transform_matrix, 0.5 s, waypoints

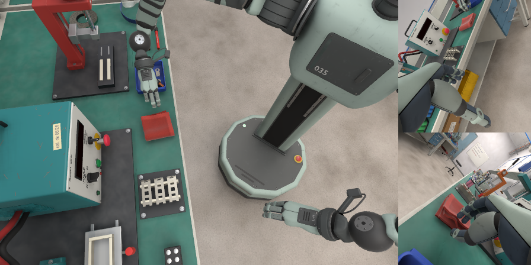R 354 -440 48, 24 27 -93, 63 69 36, 20, tips 13 23 104, 20 56 105, 5 56 105, -8 34 56. L 446 90 121, 0 -1 -100, -26 96 -1, 81, tips 13 10 103, 18 -89 104, 3 -89 105, -11 -90 102. Camera 637 -78 760, -35 -22 -91, -58 81 3
right matrix: -0.740 0.628 0.241 0.354 0.673 0.689 0.269 -0.440 0.003 0.361 -0.933 0.048; gripper: 0.020; thumb: 0.013 0.023 0.104; index: 0.020 0.056 0.105; middle: 0.005 0.056 0.105; ring: -0.008 0.034 0.056
left matrix: -0.965 -0.262 -0.002 0.446 -0.262 0.965 -0.009 0.090 0.004 -0.008 -1.000 0.121; gripper: 0.081; thumb: 0.013 0.010 0.103; index: 0.018 -0.089 0.104; middle: 0.003 -0.089 0.105; ring: -0.011 -0.090 0.102

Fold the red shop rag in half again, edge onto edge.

right matrix: -0.740 0.628 0.240 0.352 0.673 0.689 0.269 -0.441 0.004 0.360 -0.933 0.056; thumb: 0.013 0.022 0.105; middle: 0.005 0.057 0.105
left matrix: -0.965 -0.262 -0.002 0.447 -0.262 0.965 -0.010 0.091 0.004 -0.009 -1.000 0.120
